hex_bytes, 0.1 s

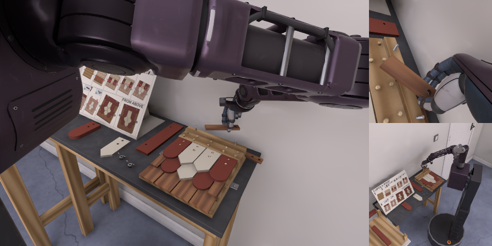R 173 357 615, -1 100 0, -9 0 100, 22, tips 13 22 104, 20 56 106, 5 56 105, -9 35 47, -18 35 42. Base. Camera 475, 3 50 87, 100 -6 0

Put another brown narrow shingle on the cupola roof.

89A83F80D7FF7F4716EA5800800800800800800800800800800800800800800800800800800
